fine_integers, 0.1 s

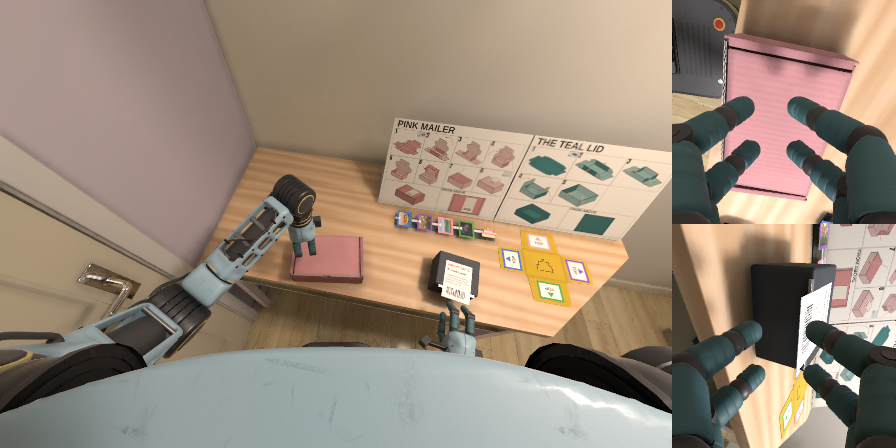R 240 -317 79, 85 -28 -44, 43 -12 90, 29, tips 19 -23 131, 19 23 131, -19 23 131, -19 -23 131. L 418 85 148, -1 0 -100, 99 14 -1, 22, tips 19 10 131, 19 -28 131, -19 -26 131, -19 10 131. Base. Head 0 60. Camera 118 0 776, 50 0 -87, 0 -100 0
24039,-31744,7919,17017,12625,7666,2935,1860,-2275,13130,1857,2279,13111,-1857,2279,13094,-1857,-2268,13111,41849,8550,14794,-20524,-23665,92,2200,1888,992,13097,1857,-2828,13116,-1857,-2618,13102,-1857,992,13082,0,0,0,-3,10457

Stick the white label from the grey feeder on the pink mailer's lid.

23725,-32126,7568,17294,12142,7629,2937,1859,-2293,13134,1857,2270,13116,-1857,2269,13100,-1857,-2303,13119,41844,8511,14766,-20528,-23668,95,1748,1886,985,13099,1857,-2328,13116,-1857,-2118,13102,-1857,998,13085,11,0,-1,-2,10454
